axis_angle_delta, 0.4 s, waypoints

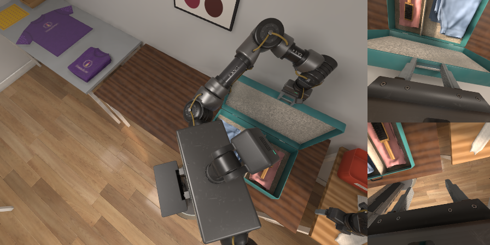R 546 -293 362, 1 0 -100, 66 -75 1, 81. L 566 278 479, 2 2 -100, -67 75 0, 60. Base. Camera -48 -41 1261, 7 39 -92, 97 -24 -3

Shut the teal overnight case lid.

right position: -0.1 0.0 0.0; gripper: 8.2
left position: -3.0 -2.5 -0.1; rotation: -0.62 0.57 -0.55 1.1; gripper: 5.0
base: 0.0 0.0 0.0
